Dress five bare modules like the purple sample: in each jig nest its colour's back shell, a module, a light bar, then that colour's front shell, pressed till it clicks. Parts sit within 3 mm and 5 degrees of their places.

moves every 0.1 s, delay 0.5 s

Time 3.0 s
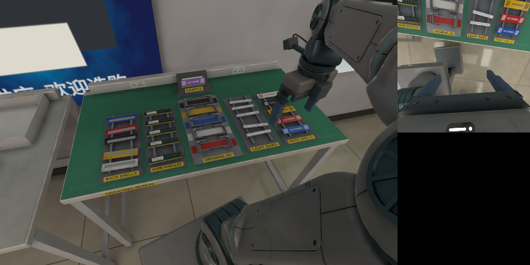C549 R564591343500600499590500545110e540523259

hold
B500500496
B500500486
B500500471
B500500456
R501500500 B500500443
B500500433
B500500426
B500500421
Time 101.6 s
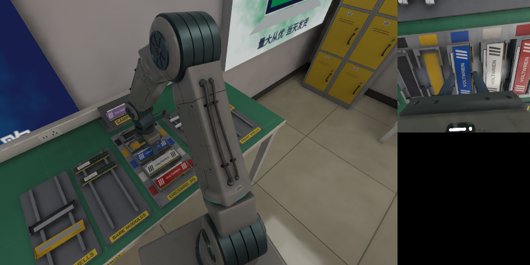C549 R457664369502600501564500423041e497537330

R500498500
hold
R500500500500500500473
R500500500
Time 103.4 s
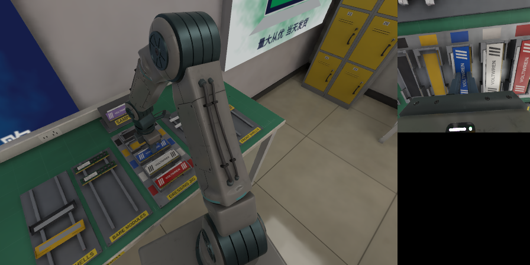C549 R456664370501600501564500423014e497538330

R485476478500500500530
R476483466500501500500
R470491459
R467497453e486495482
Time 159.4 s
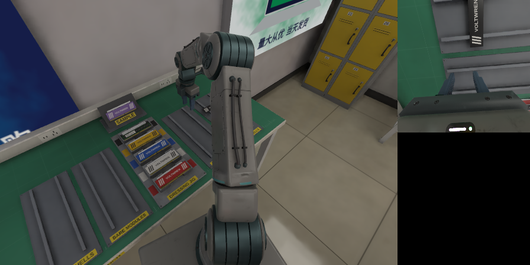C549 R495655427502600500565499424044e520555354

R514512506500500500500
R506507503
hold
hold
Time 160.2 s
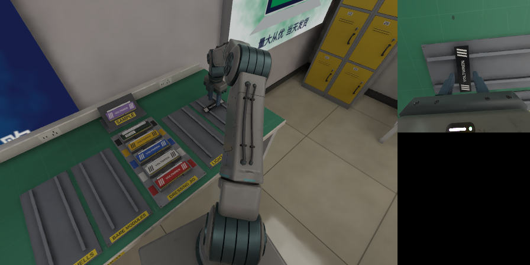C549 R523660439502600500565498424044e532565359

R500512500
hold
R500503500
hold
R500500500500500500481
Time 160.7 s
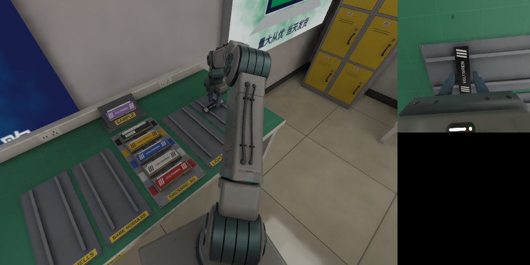C549 R523663439502600500565498424044e532566360

hold
hold
hold
R500496500
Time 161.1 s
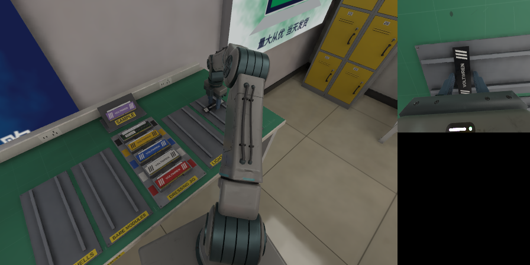C549 R523666439502600500565498424044e532567361

R500488500e504496497
R494480497
R485475492
R470477486
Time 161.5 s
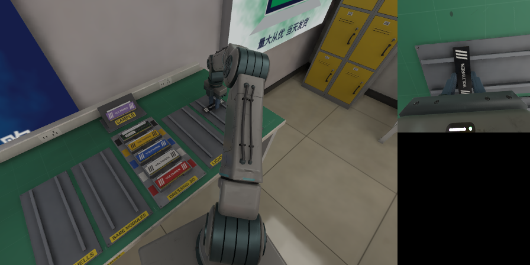C549 R523666439502600500565498424034e532567361

R458484480
R450492477
R448497475
R447499475
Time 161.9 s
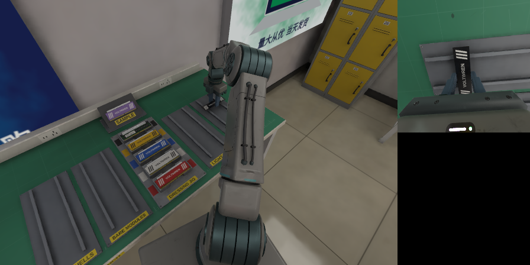C549 R522661438502600500565499424034e533566360

R448500474e478489492
R447499475e478491492
R448500475e477493492
R447500475
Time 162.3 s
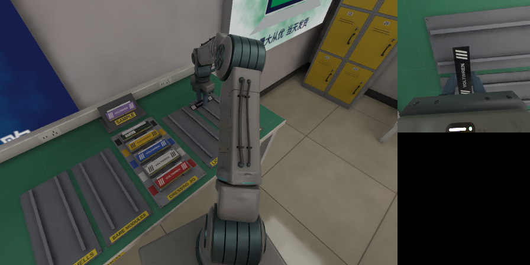C549 R505655431502600500565499424034e526557355

R448500475
R448500475
R448499475
R448500475
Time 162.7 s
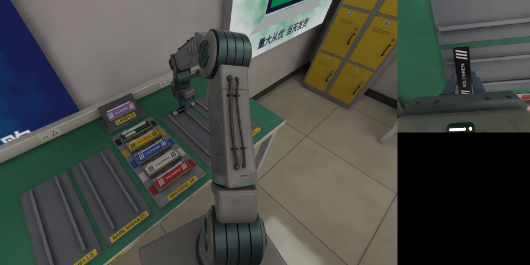C549 R484655421502600500565499424034e516553351

R448500475e475502494
R450503476
R453506477
R461510481
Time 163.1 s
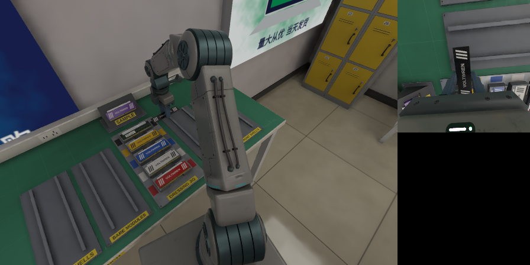C549 R463655411502600501565499424034e506551348

R474515487
R487514494
R495508498500500501500
hold
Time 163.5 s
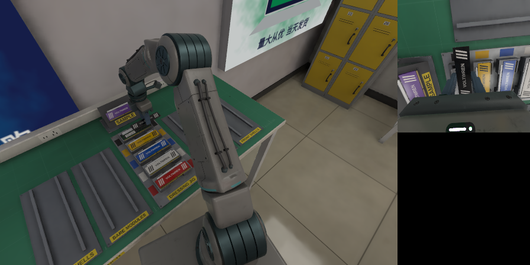C549 R443656401502600501565499424034e495552346

hold
hold
R501503500
R501506500
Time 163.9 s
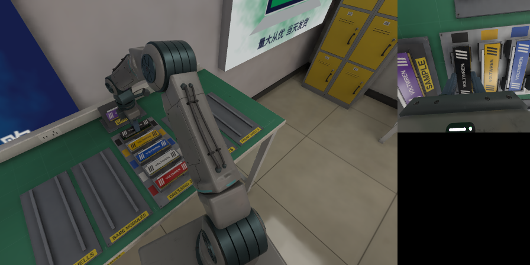C549 R434661397502600501565499424034e487555345

R501506500
R500504500
R500503500
R500503500
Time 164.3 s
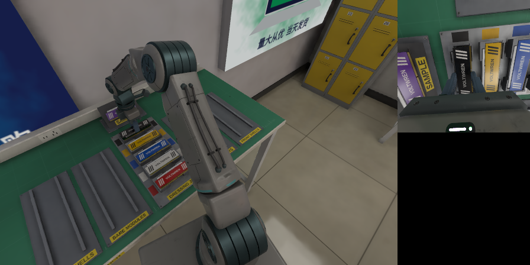C549 R433661397501600501565500424034e487555345

R500502500
hold
hold
R500500500500500500510
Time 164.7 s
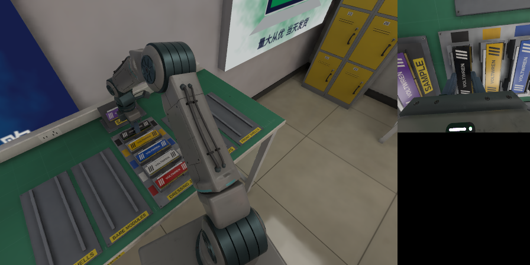C549 R434663397502600501565500424034e487556346

R500500500500500500507
hold
hold
hold
R500497500
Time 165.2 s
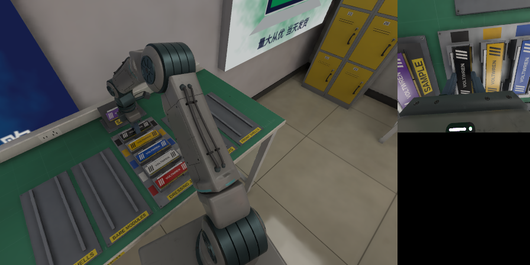C549 R434664397502600501565500424034e486556346

R500495500
R500495500
R500497500
hold
R500499500500500500473
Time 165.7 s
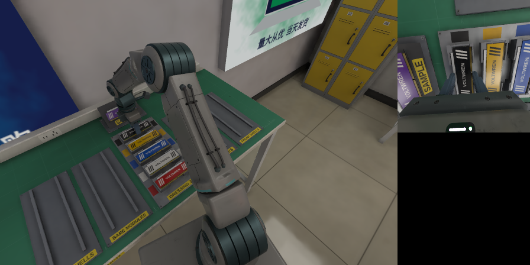C549 R433664397502600501565500424041e486556346

hold
hold
hold
R500501500
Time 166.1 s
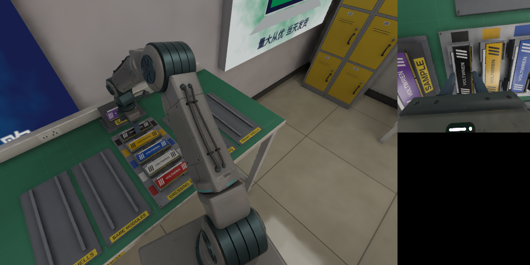C549 R433662397502600501565500424041e487556346

R500503500
R500507500
R501510500
R501512500
R501513500
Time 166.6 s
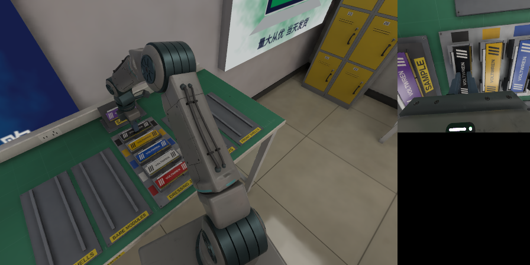C549 R433662397502600501565500424014e487556346

R501513500
hold
hold
R501500500
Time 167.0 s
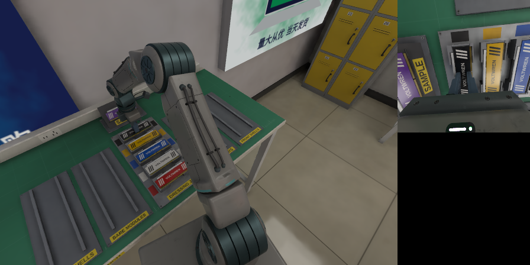C549 R433664397501600501565500424014e486556346

R501487499e506494497
R505471494e511483490
R511459487500500500540e516473483
R519458476500500500540
R526463468500500500540
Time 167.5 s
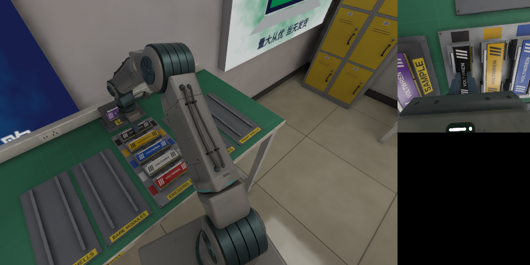C549 R433664397501600501565500424014e486557347

R531468463500500500533
R531474462
R525482468
R519488476
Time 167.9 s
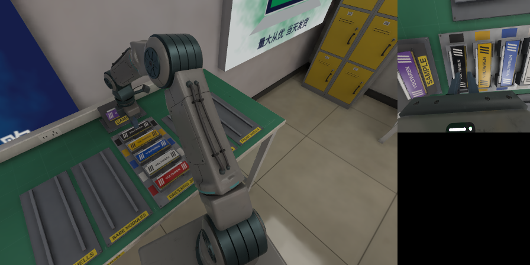C549 R437651392501600501565500424047e492547340

R510494488
R504498496
hold
hold
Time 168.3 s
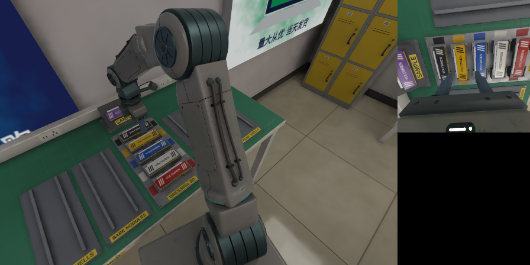C549 R448640379501600501565500424054e500536328

hold
hold
hold
hold
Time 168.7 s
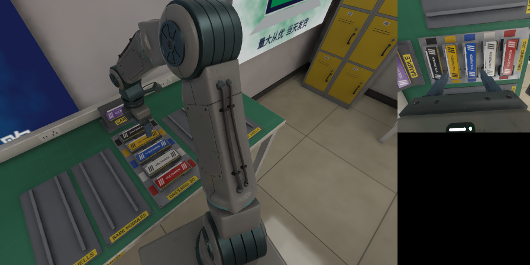C549 R451638375501600501565500424080e503531322

hold
hold
hold
hold
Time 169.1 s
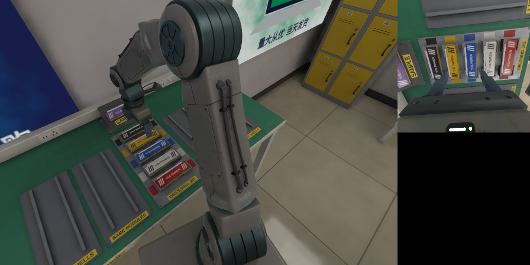C549 R451638375501600501565500424080e503531322

hold
hold
hold
hold
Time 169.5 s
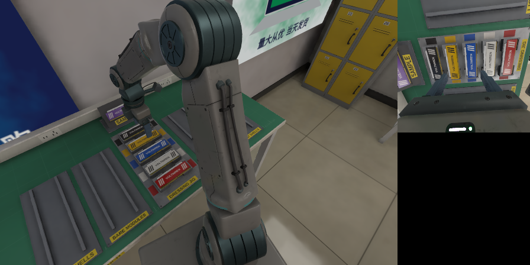C549 R451638375501600501565500424080e503531322

done
